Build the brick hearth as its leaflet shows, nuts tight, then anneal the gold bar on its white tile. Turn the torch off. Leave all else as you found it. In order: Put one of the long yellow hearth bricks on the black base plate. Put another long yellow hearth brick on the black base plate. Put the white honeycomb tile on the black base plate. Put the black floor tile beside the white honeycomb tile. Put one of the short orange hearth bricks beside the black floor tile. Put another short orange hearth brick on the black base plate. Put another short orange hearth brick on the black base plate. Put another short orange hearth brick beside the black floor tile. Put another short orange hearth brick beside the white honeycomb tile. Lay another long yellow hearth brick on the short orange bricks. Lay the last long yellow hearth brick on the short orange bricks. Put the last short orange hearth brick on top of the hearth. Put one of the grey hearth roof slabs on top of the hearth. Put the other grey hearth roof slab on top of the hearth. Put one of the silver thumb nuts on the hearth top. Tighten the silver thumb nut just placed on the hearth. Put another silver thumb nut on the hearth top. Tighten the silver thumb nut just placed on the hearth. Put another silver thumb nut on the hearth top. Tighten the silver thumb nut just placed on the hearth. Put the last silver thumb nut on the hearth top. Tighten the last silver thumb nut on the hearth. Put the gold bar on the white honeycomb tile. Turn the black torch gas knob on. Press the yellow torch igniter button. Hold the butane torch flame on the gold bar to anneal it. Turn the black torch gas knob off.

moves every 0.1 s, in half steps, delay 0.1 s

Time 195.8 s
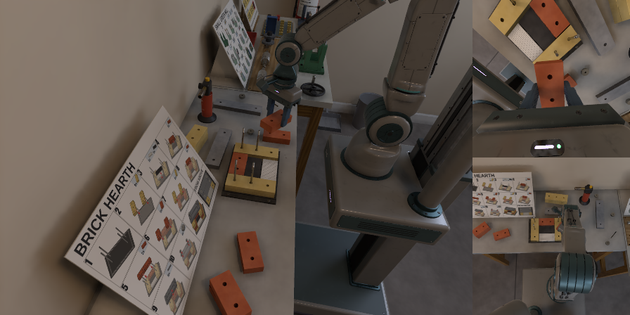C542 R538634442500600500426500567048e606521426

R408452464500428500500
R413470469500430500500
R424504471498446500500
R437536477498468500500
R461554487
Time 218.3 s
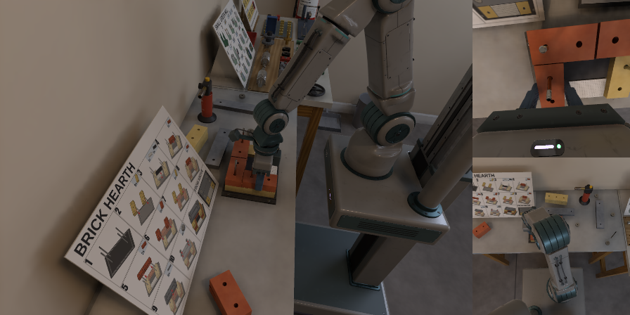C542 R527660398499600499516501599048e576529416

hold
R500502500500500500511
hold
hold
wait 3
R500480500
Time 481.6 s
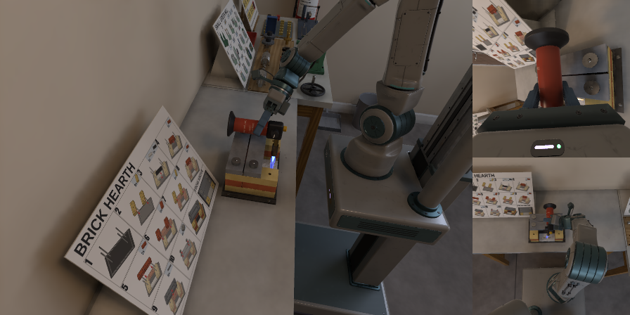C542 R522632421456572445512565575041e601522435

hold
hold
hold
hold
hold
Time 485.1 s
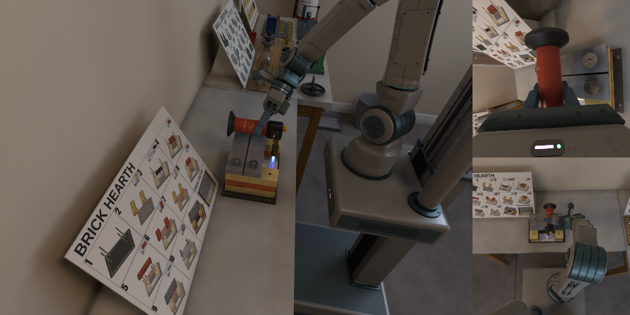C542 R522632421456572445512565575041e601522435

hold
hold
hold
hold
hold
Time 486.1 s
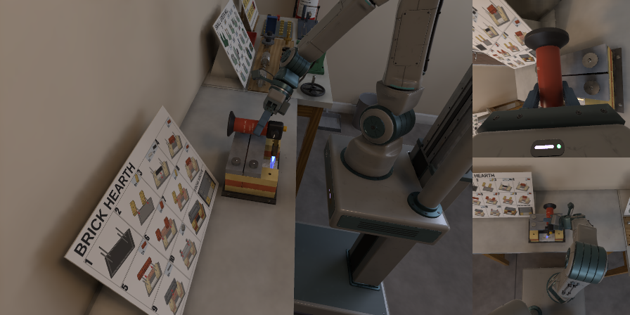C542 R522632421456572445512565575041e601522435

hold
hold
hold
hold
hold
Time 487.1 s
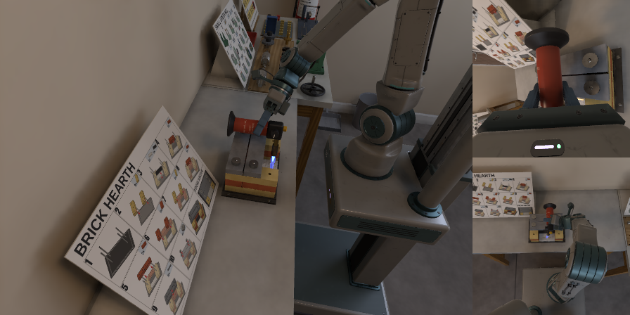C542 R522632421456572445512565575041e601522435

hold
hold
hold
hold
hold
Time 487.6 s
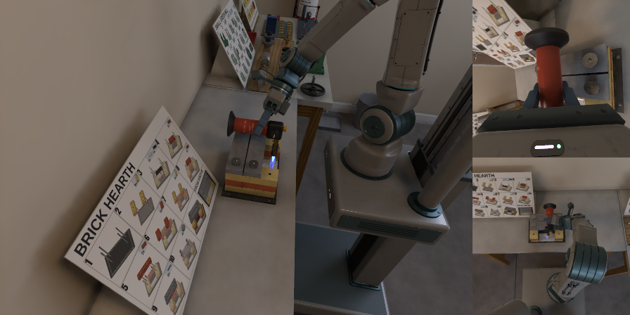C542 R522632421456572445512565575041e601522435

hold
hold
hold
hold
hold
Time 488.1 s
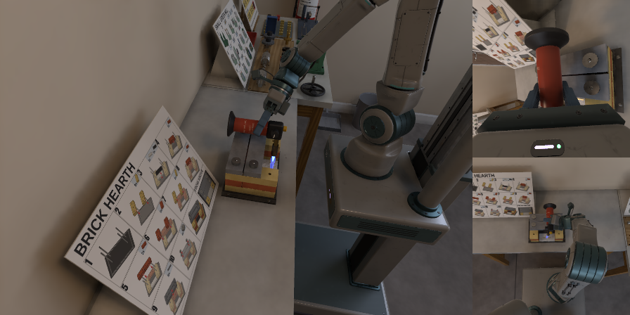C542 R522632421456572445512565575041e601522435

hold
hold
hold
hold
hold
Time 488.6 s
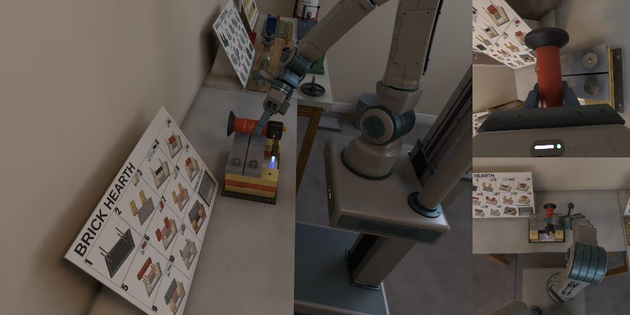C542 R522632421456572445512565575041e601522435

hold
hold
hold
hold
hold
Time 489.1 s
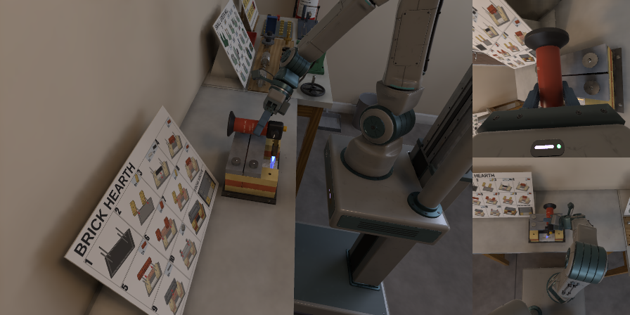C542 R522632421456572445512565575041e601522435

hold
hold
hold
hold
hold
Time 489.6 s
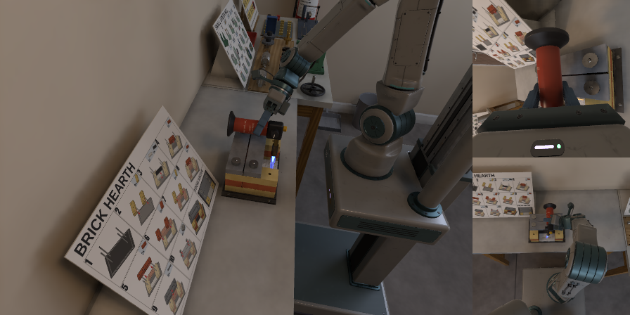C542 R522632421456572445512565575041e601522435

hold
hold
hold
hold
hold
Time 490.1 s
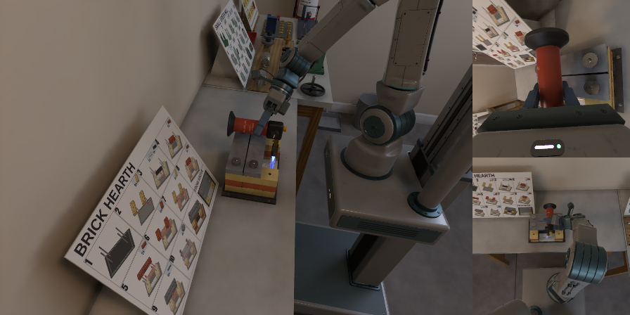C542 R522632421456572445512565575041e601522435

hold
hold
hold
hold
hold
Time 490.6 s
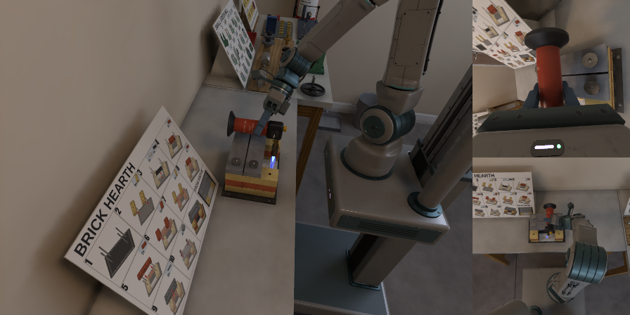C542 R522632421456572445512565575041e601522435

hold
hold
hold
hold
hold
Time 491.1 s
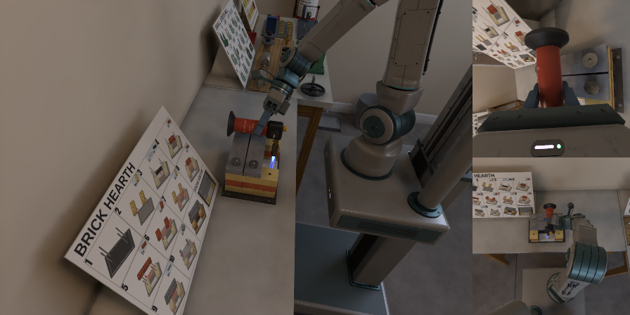C542 R522632421456572445512565575041e601522435

hold
hold
hold
hold
hold
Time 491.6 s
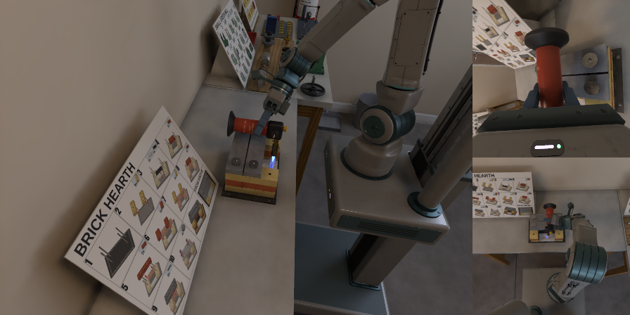C542 R522632421456572445512565575041e601522435

hold
hold
hold
hold
hold
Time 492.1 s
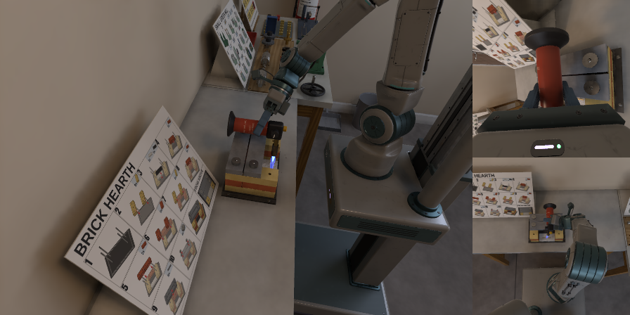C542 R522632421456572445512565575041e601522435

hold
hold
hold
hold
hold
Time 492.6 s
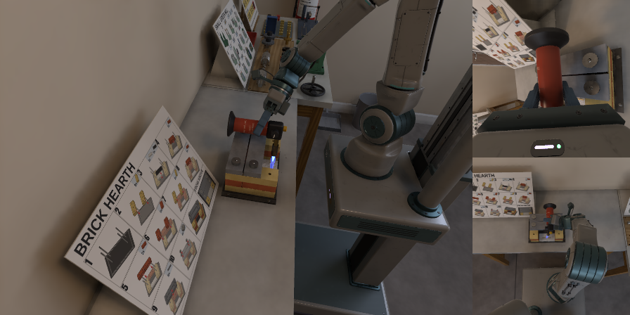C542 R522632421456572445512565575041e601522435

hold
hold
hold
hold
hold
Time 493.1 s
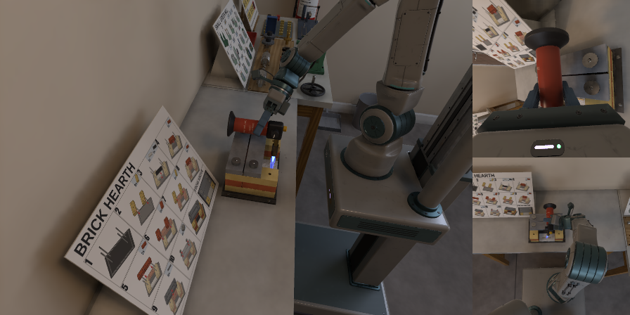C542 R522632421456572445512565575041e601522435

hold
hold
hold
hold
hold
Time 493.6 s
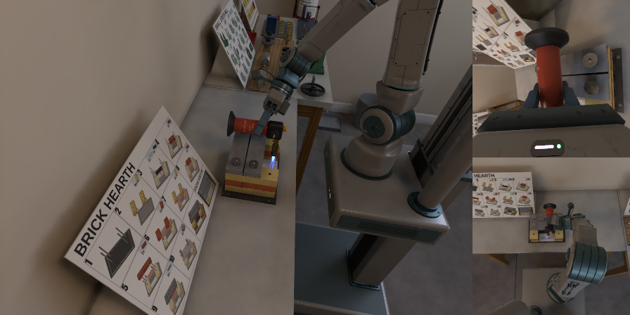C542 R522632421456572445512565575041e601522435

hold
hold
hold
hold
hold
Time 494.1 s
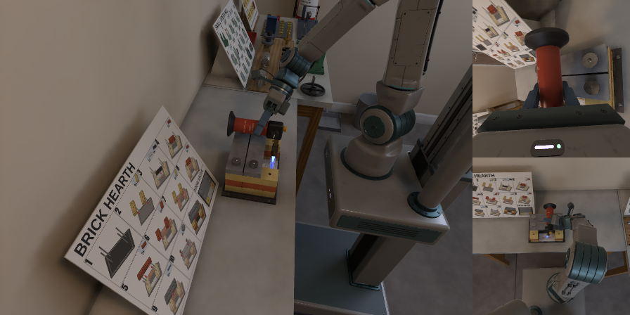C542 R522632421456572445512565575041e601522435

hold
hold
hold
hold
hold
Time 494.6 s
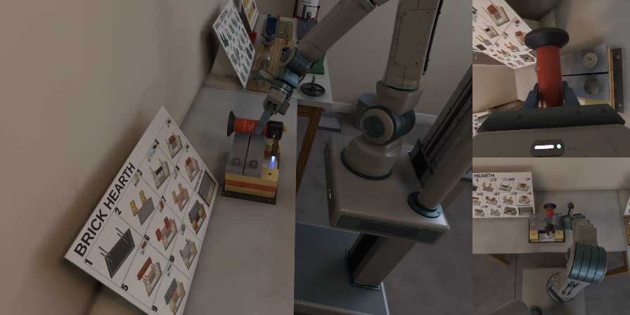C542 R522632421456572445512565575041e601522435

hold
hold
hold
hold
hold
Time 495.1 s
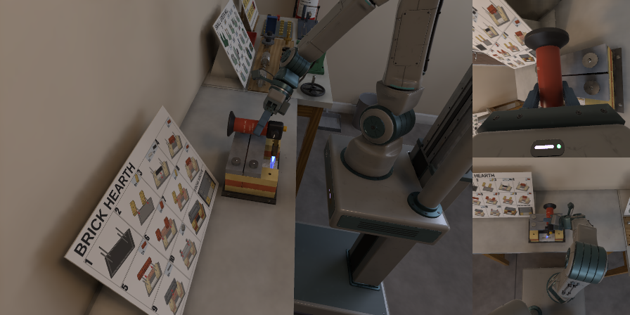C542 R522632421456572445512565575041e601522435

hold
hold
hold
hold
hold
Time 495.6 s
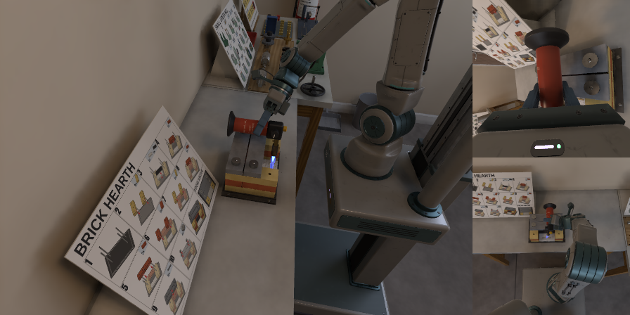C542 R522632421456572445512565575041e601522435

hold
hold
hold
hold
hold
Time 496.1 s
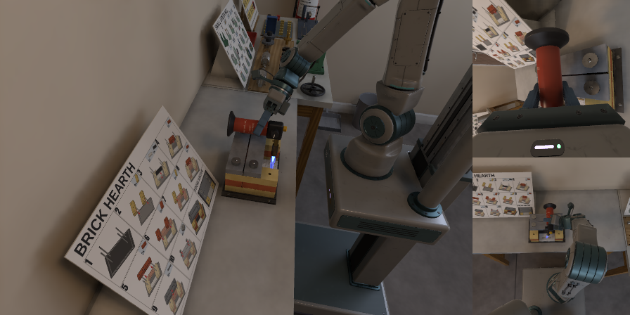C542 R522632421456572445512565575041e601522435

hold
hold
hold
hold
hold
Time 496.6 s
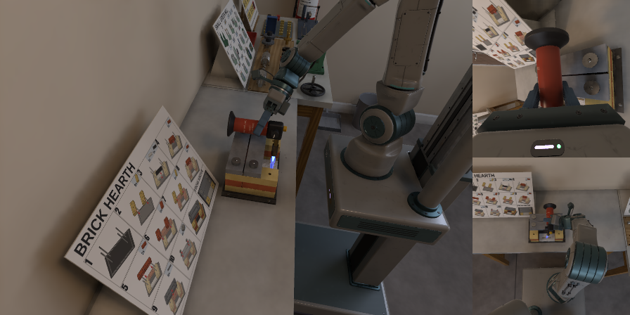C542 R522632421456572445512565575041e601522435

hold
hold
hold
hold
hold
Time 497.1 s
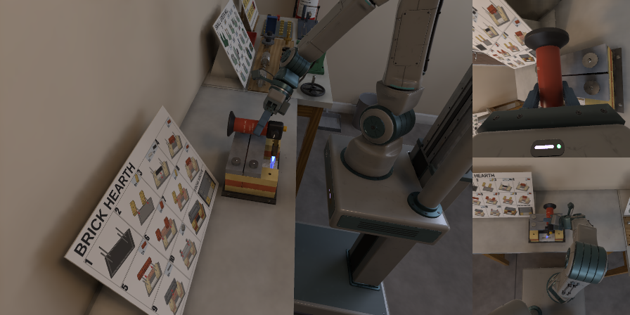C542 R522632421456572445512565575041e601522435

hold
hold
hold
hold
hold
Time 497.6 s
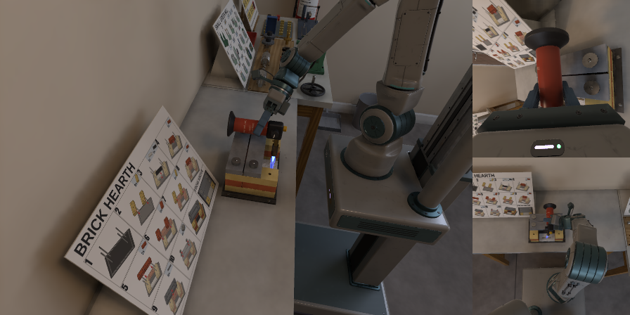C542 R522632421456572445512565575041e601522435

hold
hold
hold
hold
hold
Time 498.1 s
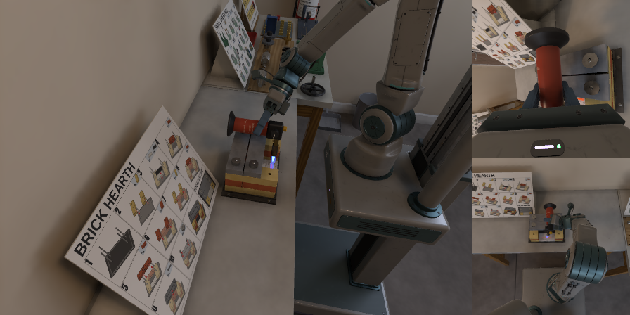C542 R522632421456572445512565575041e601522435

hold
hold
hold
hold
hold
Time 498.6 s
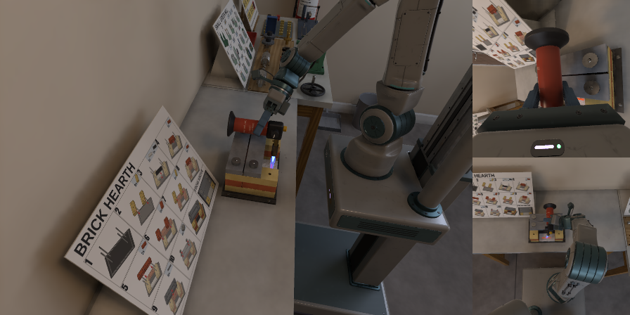C542 R522632421456572445512565575041e601522435

hold
hold
hold
hold
hold
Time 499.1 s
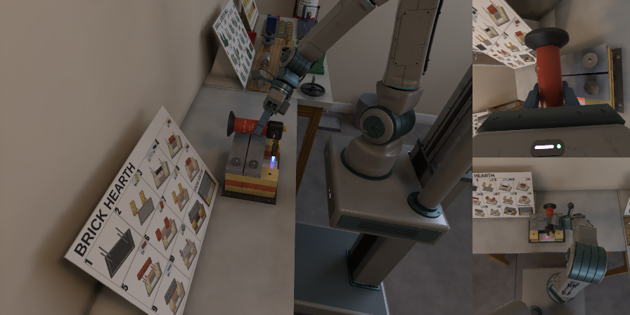C542 R522632421456572445512565575041e601522435

hold
hold
hold
hold
hold
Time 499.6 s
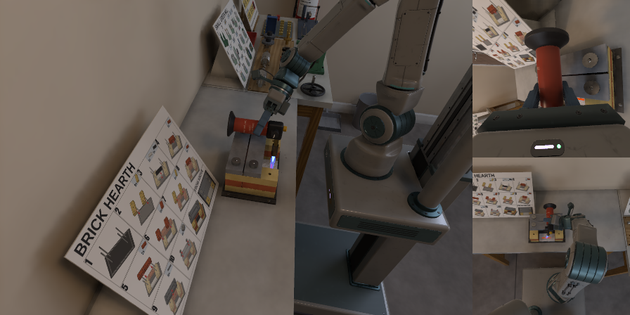C542 R522632421456572445512565575041e601522435

hold
hold
hold
hold
hold
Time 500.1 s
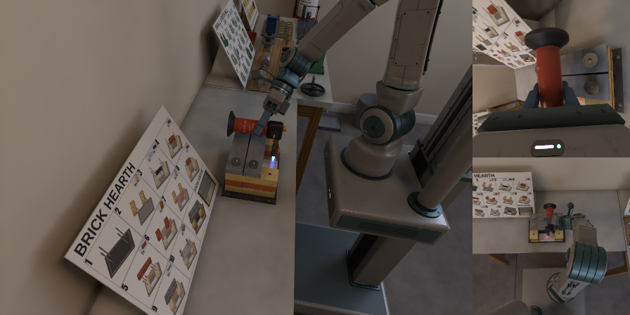C542 R522632421456572445512565575041e601522435

hold
hold
hold
hold
hold
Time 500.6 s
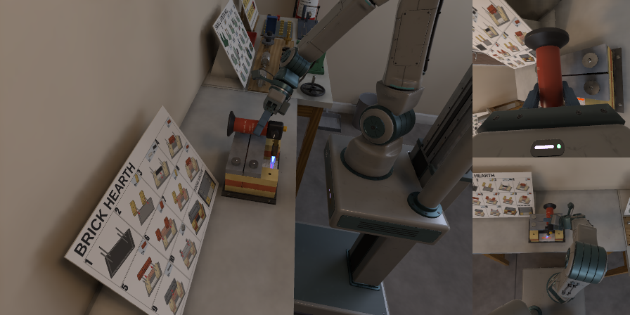C542 R522632421456572445512565575041e601522435

hold
hold
hold
hold
hold
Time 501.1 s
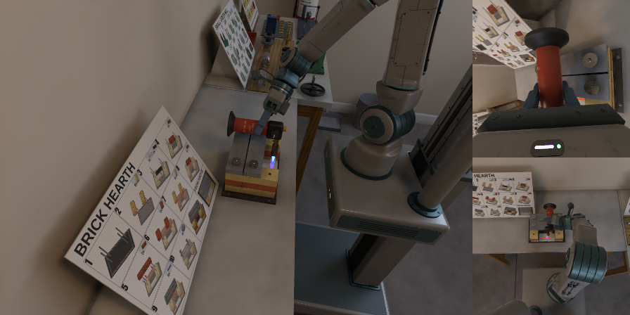C542 R522632421456572445512565575041e601522435

hold
hold
hold
hold
hold
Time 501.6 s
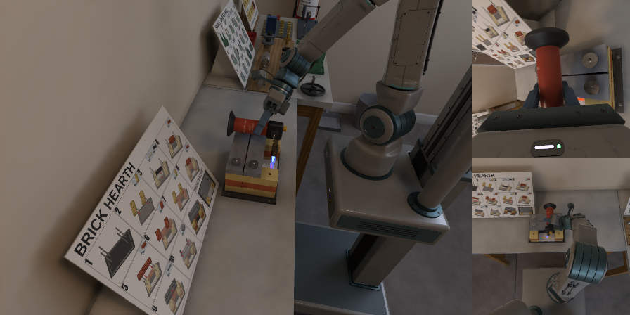C542 R522632421456572445512565575041e601522435

hold
hold
hold
hold
hold
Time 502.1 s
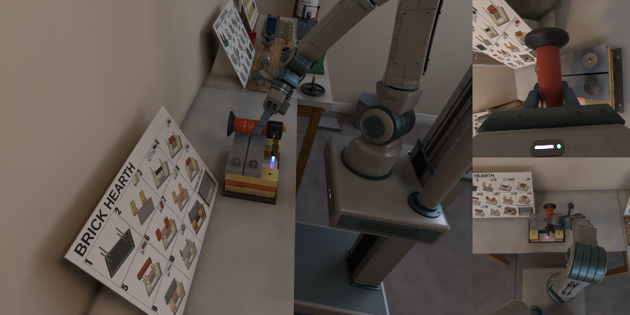C542 R522632421456572445512565575041e601522435

hold
hold
hold
hold
hold
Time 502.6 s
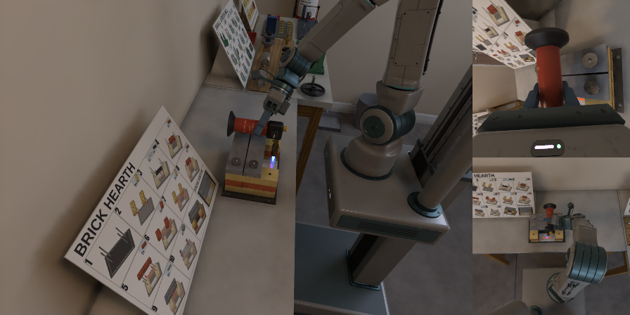C542 R522632421456572445512565575041e601522435

hold
hold
hold
hold
hold
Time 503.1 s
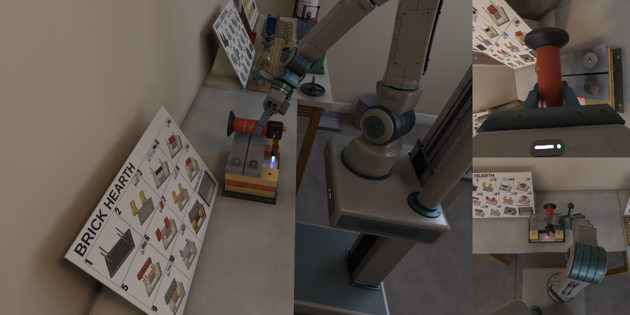C542 R522632421456572445512565575041e601522435

hold
hold
hold
hold
hold
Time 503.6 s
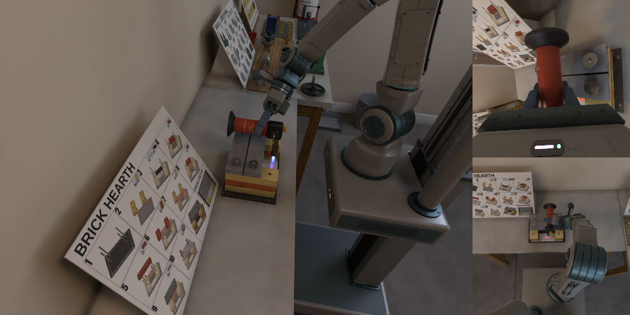C542 R522632421456572445512565575041e601522435

hold
hold
hold
hold
hold
